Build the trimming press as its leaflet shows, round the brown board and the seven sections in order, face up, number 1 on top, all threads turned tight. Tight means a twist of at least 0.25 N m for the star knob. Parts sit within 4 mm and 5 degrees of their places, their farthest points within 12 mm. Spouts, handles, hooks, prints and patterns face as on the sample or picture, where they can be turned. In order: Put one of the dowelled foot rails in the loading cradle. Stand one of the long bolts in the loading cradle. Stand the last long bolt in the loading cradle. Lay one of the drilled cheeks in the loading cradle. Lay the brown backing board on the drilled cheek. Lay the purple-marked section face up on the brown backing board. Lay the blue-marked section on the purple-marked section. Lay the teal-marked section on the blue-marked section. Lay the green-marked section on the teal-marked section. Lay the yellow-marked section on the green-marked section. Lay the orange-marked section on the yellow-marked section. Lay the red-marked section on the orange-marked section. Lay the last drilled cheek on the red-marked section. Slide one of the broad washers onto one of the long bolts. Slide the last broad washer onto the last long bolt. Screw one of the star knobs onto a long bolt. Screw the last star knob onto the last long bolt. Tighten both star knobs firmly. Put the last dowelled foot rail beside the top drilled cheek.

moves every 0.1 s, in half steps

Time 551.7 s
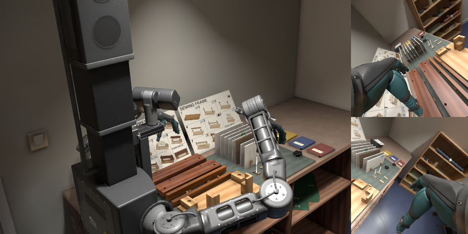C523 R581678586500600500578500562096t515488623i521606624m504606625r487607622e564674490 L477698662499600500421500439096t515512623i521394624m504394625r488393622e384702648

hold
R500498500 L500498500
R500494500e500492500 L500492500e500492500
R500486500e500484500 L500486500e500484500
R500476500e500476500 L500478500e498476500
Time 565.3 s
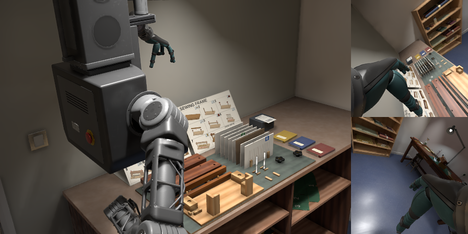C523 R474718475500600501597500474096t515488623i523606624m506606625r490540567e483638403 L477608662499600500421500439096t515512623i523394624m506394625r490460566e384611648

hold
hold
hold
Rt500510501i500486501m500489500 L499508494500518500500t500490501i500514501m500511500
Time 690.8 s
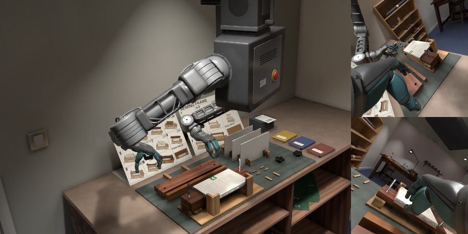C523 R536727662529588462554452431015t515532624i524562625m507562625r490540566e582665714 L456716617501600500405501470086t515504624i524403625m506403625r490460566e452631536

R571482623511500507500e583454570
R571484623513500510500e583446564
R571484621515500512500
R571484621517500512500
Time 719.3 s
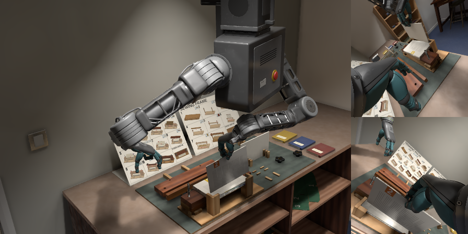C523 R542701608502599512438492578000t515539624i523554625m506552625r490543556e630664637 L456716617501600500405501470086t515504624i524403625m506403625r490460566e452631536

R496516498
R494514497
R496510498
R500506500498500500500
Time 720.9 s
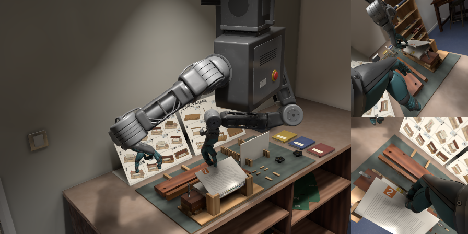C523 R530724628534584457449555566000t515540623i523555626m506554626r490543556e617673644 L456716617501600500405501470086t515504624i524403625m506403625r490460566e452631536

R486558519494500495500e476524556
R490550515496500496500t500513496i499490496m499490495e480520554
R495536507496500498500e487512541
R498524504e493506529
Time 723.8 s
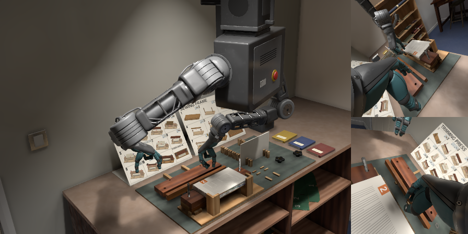C523 R527728639523597491410525537015t515532624i524562625m506562625r490540566e617676678 L456716617501600500405501470086t515504624i524403625m506403625r490460566e452631536

R531486542501422506500e523468617
R539486549499422508500e526452624
R544488553499422508500e526438628
R552488558499422508500
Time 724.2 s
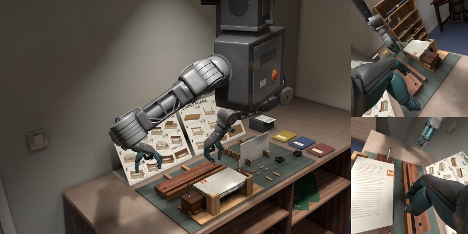C523 R534726648520598502403520490016t515531624i524562625m506562625r490540566e622667703 L456716617501600500405501470086t515504624i524403625m506403625r490460566e452631536

R557490561497422506500
R565490566495422506500
R568490570495422506500
R572492575493424505500
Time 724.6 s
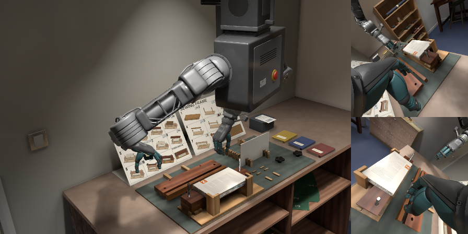C523 R548723663511599510426515434016t515531624i524562625m506562625r490540566e626647726 L456716617501600500405501470086t515504624i524403625m506403625r490460566e452631536

R574494575493424505500
R574496577494428503500
R572496575494432501500
R574498575494434501500
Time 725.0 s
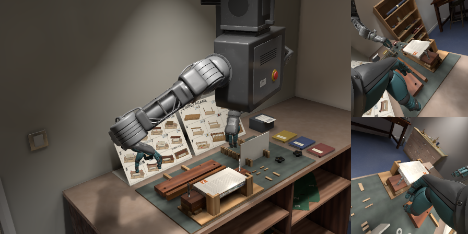C523 R562722678504600509466510406016t515531624i524562625m506562625r490540566e630625737 L456716617501600500405501470086t515504624i524403625m506403625r490460566e452631536

R580498576494430501500
R586498578492426501500
R587500582492422499500
R587504582492422499500
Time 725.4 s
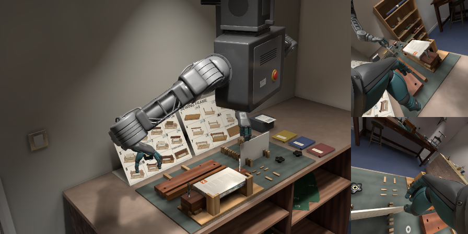C523 R577722692500600505510505401016t515531624i524562625m506562625r490540566e634614738 L456716617501600500405501470086t515504624i524403625m506403625r490460566e452631536

R582506576492424497500
R567508562494430497500
R544510541496444498500
R522510521498462498500
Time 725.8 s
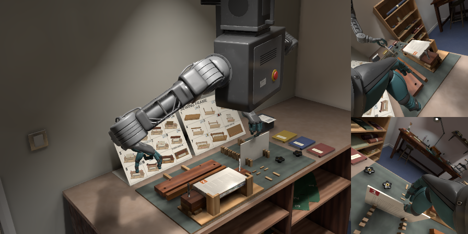C523 R592723706500600500557500418016t515531624i524562625m506562625r490540566e635611738 L456716617501600500405501470086t515504624i524403625m506403625r490460566e452631536

R509508507500480498500
R502504502500492498500
hold
hold
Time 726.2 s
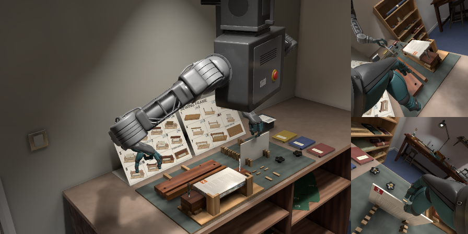C523 R592724706501600499562499421016t515531624i524562625m506562625r490540566e634613738 L456716617501600500405501470086t515504624i524403625m506403625r490460566e452631536

hold
R500514498m500499500
R502528498t500505499i499497499m500497499r500500499
R502532498t500503500i500497500m500498500r501500500
R500526500t500504499i500498499m500498499
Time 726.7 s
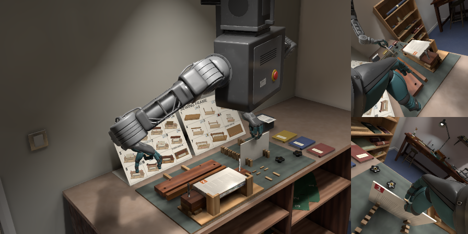C523 R592728706501600499562499421011t515534624i523560625m506560625r490540566e633616738 L456716617501600500405501470086t515504624i524403625m506403625r490460566e452631536

R500516500t500500501i500499501m500500501
Rt500504499i500499500m500497499r500500499
Rt500498500i500501500m500501500r499500500
Rt500499501i501500500m500501500
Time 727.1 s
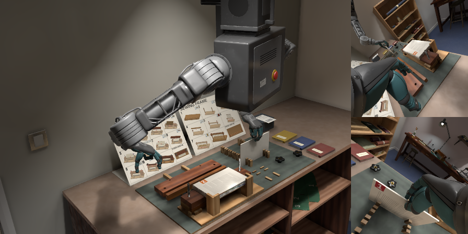C523 R592730706501600499562499421007t515536623i523559625m506558625r490540565e632618738 L456716617501600500405501470086t515504624i524403625m506403625r490460566e452631536

Rt500498501i500500501m500501501
hold
Rt500505500i500494500m500495500
Ri500493499m500494500
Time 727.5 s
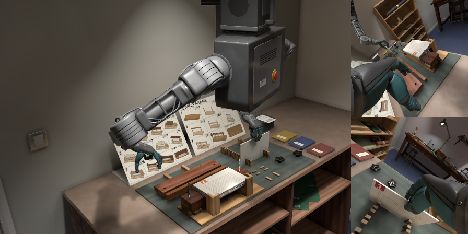C523 R592730706501600500562499421008t515535624i524558626m506558626r490540566e632618738 L456716617501600500405501470086t515504624i524403625m506403625r490460566e452631536

Rt500505500i500493499m500494500
Rt500502500
Rt501507497i499497499m500498498r500500499
Rt501514495i498495498m499496497r500500497
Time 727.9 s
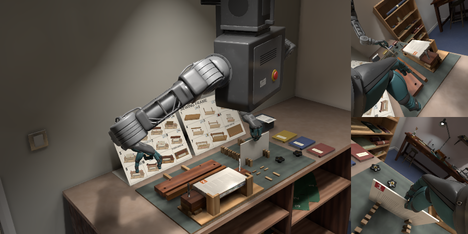C523 R592730706501600500562499421001t515538624i524554626m507554625r490540565e632618738 L456716617501600500405501470086t515504624i524403625m506403625r490460566e452631536

Rt502518493i498493497m499494496
Ri498492496m499493496r500500497
R500490500i498491496m500492496r500500497
R500470500
